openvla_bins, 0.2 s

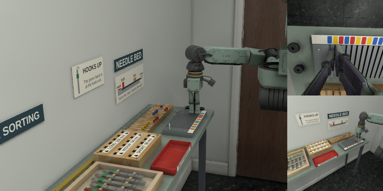R 223 62 1490, 3 96 27, -34 27 -90, 1. Base. Camera 523, -3 -96 -28

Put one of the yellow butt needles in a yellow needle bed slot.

128 126 128 128 128 128 11 128 128 128
